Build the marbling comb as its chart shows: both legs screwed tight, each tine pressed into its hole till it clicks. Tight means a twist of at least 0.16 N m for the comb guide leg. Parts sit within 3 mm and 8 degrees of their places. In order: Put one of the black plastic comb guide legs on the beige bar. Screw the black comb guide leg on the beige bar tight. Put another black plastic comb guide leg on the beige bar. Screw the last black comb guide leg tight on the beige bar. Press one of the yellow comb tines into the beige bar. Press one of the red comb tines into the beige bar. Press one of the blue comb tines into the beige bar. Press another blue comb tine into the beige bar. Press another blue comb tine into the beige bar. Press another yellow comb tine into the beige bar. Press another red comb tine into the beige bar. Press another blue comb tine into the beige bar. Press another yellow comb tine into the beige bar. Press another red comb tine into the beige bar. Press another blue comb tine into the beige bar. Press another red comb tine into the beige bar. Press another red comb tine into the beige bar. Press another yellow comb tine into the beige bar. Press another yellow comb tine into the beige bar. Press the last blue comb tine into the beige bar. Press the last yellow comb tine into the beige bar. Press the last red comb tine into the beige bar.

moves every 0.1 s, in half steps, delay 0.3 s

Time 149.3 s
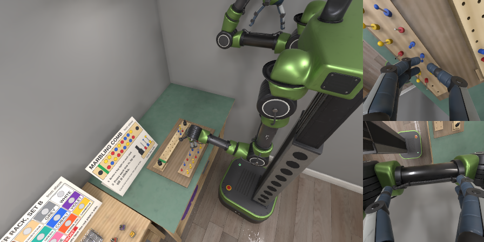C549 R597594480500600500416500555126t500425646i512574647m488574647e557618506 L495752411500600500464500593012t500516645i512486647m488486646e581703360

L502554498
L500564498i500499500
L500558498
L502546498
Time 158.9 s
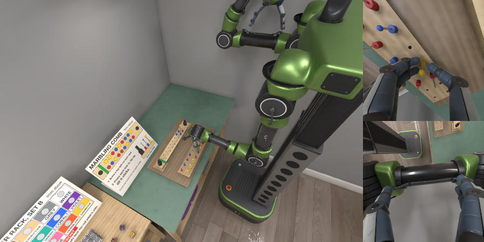C549 R598594480500600500416500555126t500425646i512574647m488574647e557618506 L500765420500600500465500594015t500517645i512485646m488485647e580703360

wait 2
Lt500496500i500504500m500505500
hold
Lt500496500i500504500m500505500
Lt500496500i500504500m500506500
Lt500496500i500504500m500505500
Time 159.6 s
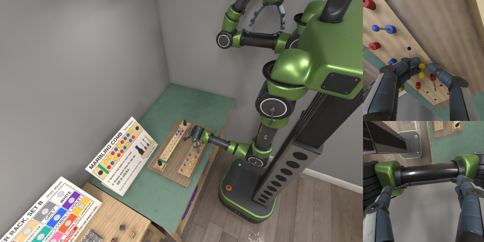C549 R598594480500600500416500555126t500425646i512574647m488574647e557618506 L500765420500600500465500594011t500515645i512486646m488487647e580703360

Lt500496500i500504500m500506499
L502490500t500499500i500501500m500502499
L502474500t500496498i500502499m500503498
L502450500i500503498
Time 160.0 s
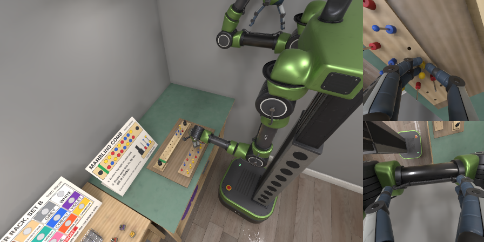C549 R598594480500600500416500555126t500425646i512574647m488574647e557618506 L500765420500600500465500594003t500512646i512490647m488492647e580703360

L502428500t500495498i500504498m500504499
L489414507500504500500
L467412519500510500500
L441426535498518500500
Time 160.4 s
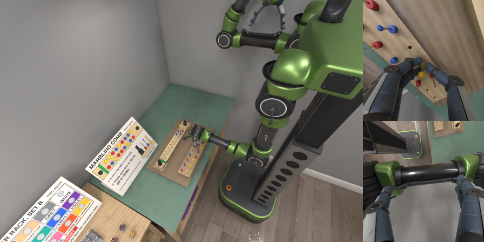C549 R598594480500600500416500555126t500425646i512574647m488574647e557618506 L500761420500600500465500594002t500510645i512490646m488493646e581703360

L418452551498526500500t500497499i500503499m500503499
L401476562500530500500
L393490567500534500500
L397506564500532500500
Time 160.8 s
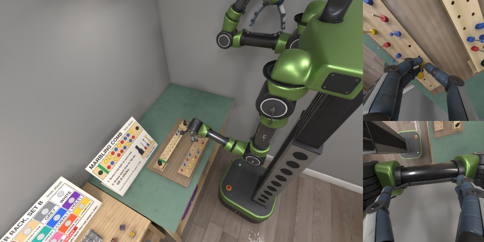C549 R598594480500600500416500555126t500425646i512574647m488574647e557618506 L494748423500600500470500595001t500510645i512491646m488493647e572703365

L406526558500528500500i500504499
L429546546502522500500t500496499
L458562527
L481562512502506502500
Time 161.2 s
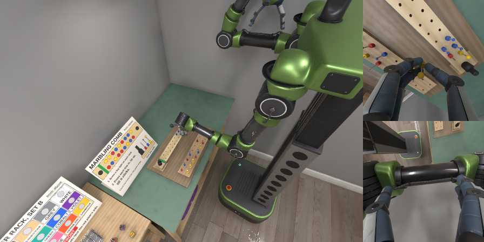C549 R597594480500600500416500555126t500425646i512574647m488574647e557618506 L477747434500600499488501599001t500511645i512490646m488493647e553699375

L496554502t500496498
L500536500
L502520498t500497499
hold
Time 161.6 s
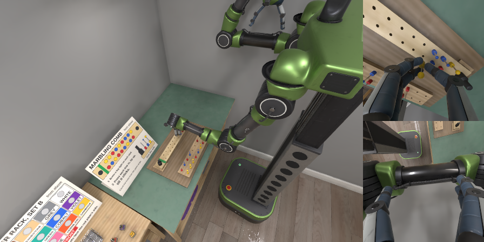C549 R598594480500600500416500555126t500425646i512574647m488574647e557618506 L470756439501600500495500600001t500510646i512491647m488493647e546697379

hold
Lm500502499
hold
hold
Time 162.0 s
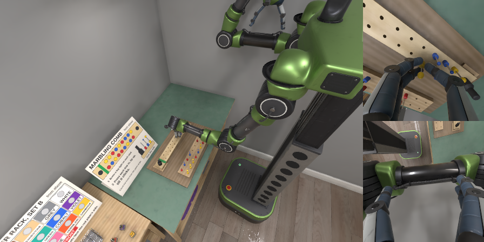C549 R598594480500600500416500555126t500425646i512574647m488574647e557618506 L470760439500600500495500600001t500511646i512491647m488493647e546697379

hold
L504500500
L504502500
L504504500
L502504498
L502504498
L502504498
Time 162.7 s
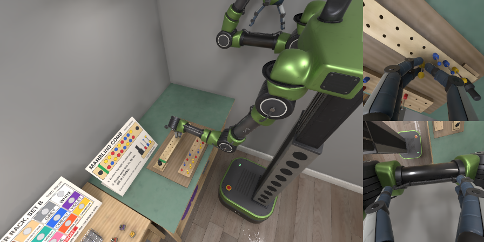C549 R598594480500600500416500555126t500425646i512574647m488574647e557618506 L470761439500600500495500600001t500511646i512491647m488493647e547697379

L502506500
L502508500
L502510500
L502512500
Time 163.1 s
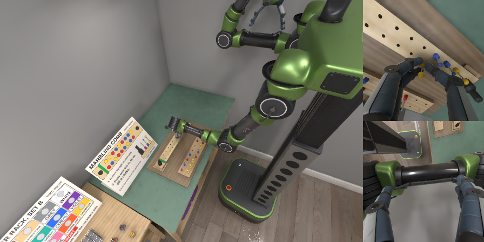C549 R598594480500600500416500555126t500425646i512574647m488574647e557618506 L470762438500600500495500600001t500511646i512491647m488493647e547697379

L502512498
L502512498
L502510498
hold
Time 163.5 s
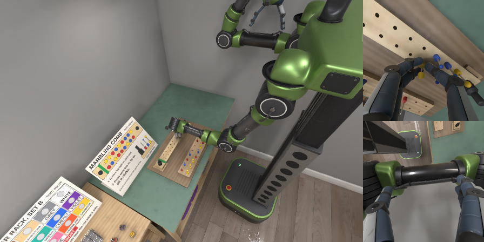C549 R598594480500600500416500555126t500425646i512574647m488574647e557618506 L470764439500600500495500600001t500511646i512491647m488493647e546697379

L502498498t500496498
L502496498
hold
Lm500501500
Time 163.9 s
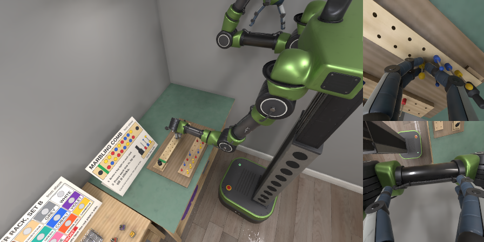C549 R598594480500600500416500555126t500425646i512574647m488574647e557618506 L470764439500600500495500600001t500511646i512491646m488494647e546697379

hold
hold
L502496498t500497499i500502499
L502490498t500499500i500501500m500501500
L502472498t500501500i500499500m500499500
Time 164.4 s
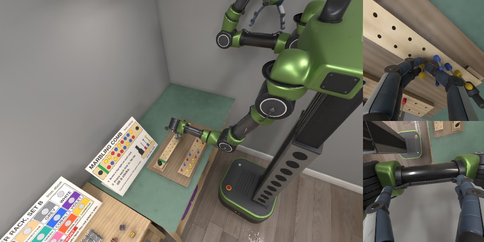C549 R598594480500600500416500555126t500425646i512574647m488574647e557618506 L470764439500600500495500600001t500511645i512491646m488494647e546697379

L504448498t500502500i500497500m500497500
L508422497500498500500t500504500i500496500m500496500
L520408494500496500500t500503500i500496500m500493500
L553420486500488500500
L590444477500478500500
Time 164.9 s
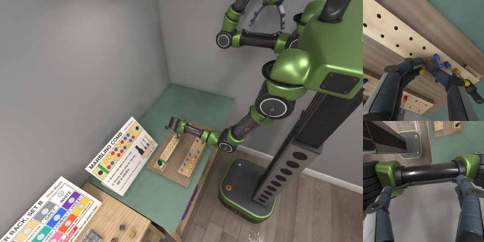C549 R598594480500600500416500555126t500425646i512574647m488574647e557618506 L470759438500600500495500600004t500513646i512490647m488492647e547697378

L622472468498470500500i500499500
L634488463500464500500
L630500466500466500500
L616510469500468500500
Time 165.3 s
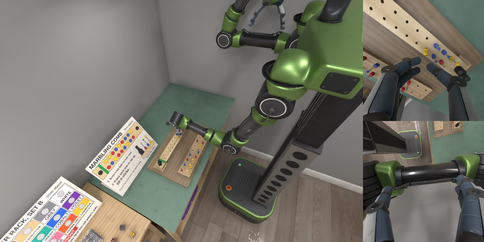C549 R597594480500600500416500555126t500425646i512574647m488574647e557618506 L479748436500600500488500599011t500515646i512487647m488486647e558701373

L588522475500476498500
L563530483500484498500
L535526489
L518516495500496500500
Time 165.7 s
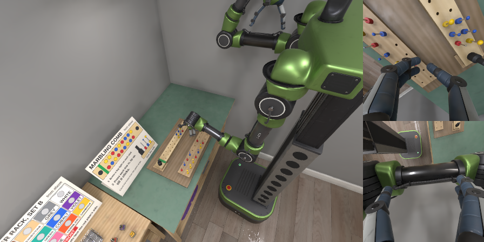C549 R598594479500600500416500555126t500425646i512574647m488574647e557618506 L499748431499600500470500595012t500515646i512486647m488486647e575703363

hold
hold
hold
hold
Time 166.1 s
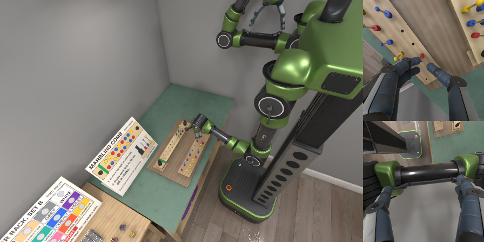C549 R598594480500600500416500555126t500425646i512574647m488574647e557618506 L504752429500600500465500594012t500515646i512486647m488486647e579703360

L502516500t500502500i500498500m500499500
L500534500
L502554500
L502564498
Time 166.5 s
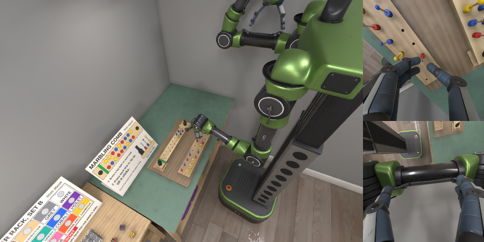C549 R598594480500600500416500555126t500425646i512574647m488574647e557618506 L505752429500600500464500593012t500515646i512486647m488486647e579703360

L502558498
L502546498
L502528498
hold
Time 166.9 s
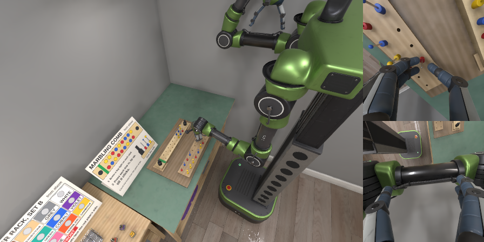C549 R598594480500600500416500555126t500425646i512574647m488574647e557618506 L505761429500600500464500593015t500517646i512484647m488485647e579703360

hold
hold
hold
Lt500495500i500505500m500506500
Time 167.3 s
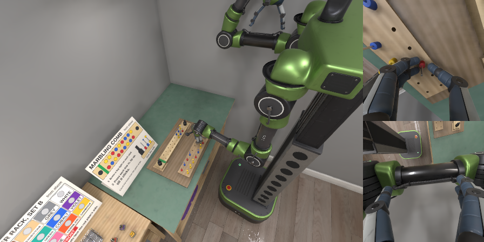C549 R598594480500600500416500555126t500425646i512574647m488574647e557618506 L505765429500600500464500593015t500517646i512484647m488485647e579703360

hold
Lt500495500i500505500m500506500
Lt500495500i500505500m500506500
Lt500495500i500505500m500506500
Lt500500499i500506500m500501500
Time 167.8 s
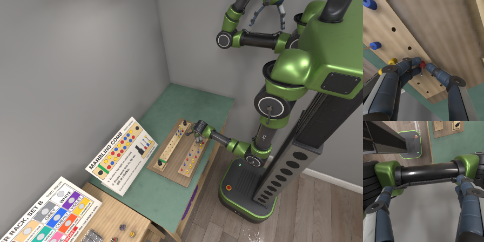C549 R598594480500600500416500555126t500425646i512574647m488574647e557618506 L505765429500600500464500593006t500512646i512489647m488490647e579703360

L500490500t500496498i500503498m500503498
L500472500t500494497m500504497
L500444500t500495498i500501498m500503498
L500418500i500502499m500502499
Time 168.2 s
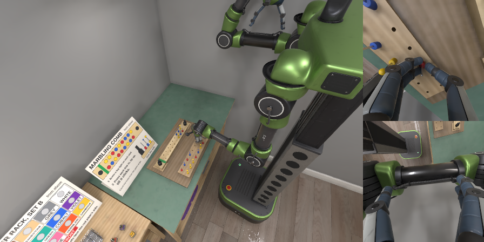C549 R598594480500600500416500555126t500425646i512574647m488574647e557618506 L505765429500600500464500593002t500512646i512492647m488493647e579703360

L482408503500502500500t500497499i500503499
L447414510500506500500
L407434519500510500500
L378460524500512500500i500504499
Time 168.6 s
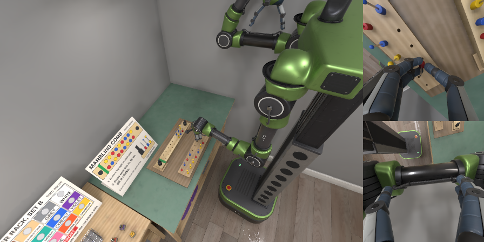C549 R598594480500600500416500555126t500425646i512574647m488574647e557618506 L504754429500600500465500594001t500510645i512490647m488493647e579703360

L362480527500514498500
L358492527500514500500
L360504527500514500500
L368520527500512502500t500496498i500504498m500503499
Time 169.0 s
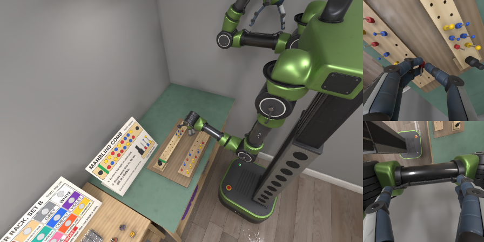C549 R598594480500600500416500555126t500425646i512574647m488574647e557618506 L487746433500600500470500595001t500510645i512490647m488493647e565702370

L395540520
L435560513500506502500
L470566504t500496499
L492560501
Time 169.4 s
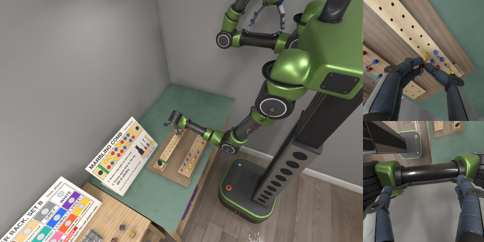C549 R598594480500600500416500555126t500425646i512574647m488574647e557618506 L466749438501600500477500597001t500510645i512491647m488493647e546697379

L500540498
L502522498
Lt500497499i500503499m500502499
hold
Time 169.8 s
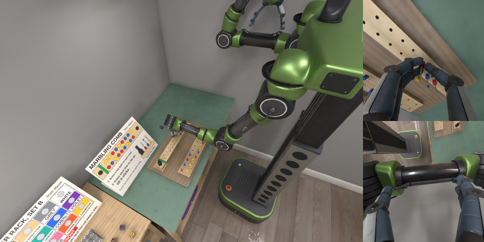C549 R598594480500600500416500555126t500425646i512574647m488574647e557618506 L462759438500600500478500598001t500510645i512491646m488493647e542695381

hold
hold
hold
L504498500
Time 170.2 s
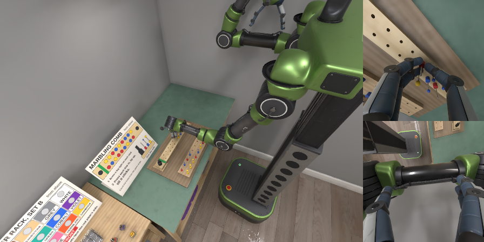C549 R598594480500600500416500555126t500425646i512574647m488574647e557618506 L462760438500600500478500598001t500510645i512490647m488493647e542695381

L506500500
L504502500
L504504500
L502504500
L502504500
L502504500
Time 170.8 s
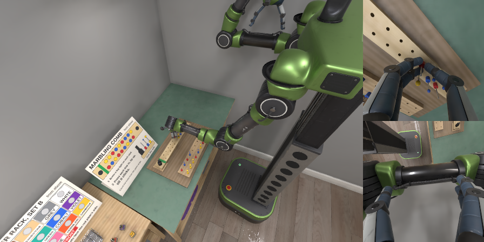C549 R598594480500600500416500555126t500425646i512574647m488574647e557618506 L462761438500600500478500598001t500510645i512490647m488493647e542695380

L502504500
L502508500
L502510498
L502512498
